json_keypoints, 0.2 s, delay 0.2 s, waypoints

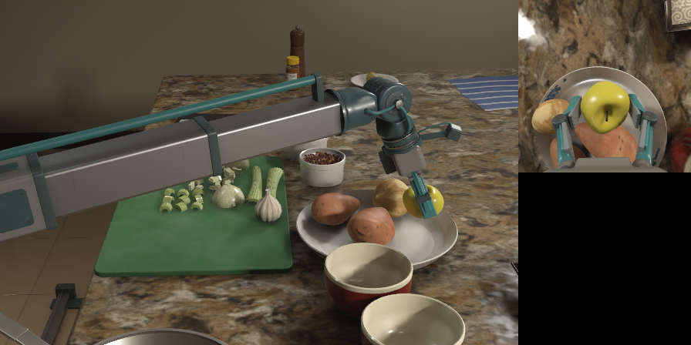R 977 357 101, 38 6 -92, 0 -100 -7, 71. Camera 669 -881 738, 0 91 -42, 100 -1 -2
{"arm": {"points": [931.4, 350.3, 211.3, 977.6, 402.9, 103.7, 977.2, 311.8, 97.7]}}

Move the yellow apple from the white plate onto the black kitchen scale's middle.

{"arm": {"points": [880.8, 440.6, 271.1, 921.8, 498.2, 165.0, 932.5, 413.3, 157.8]}}
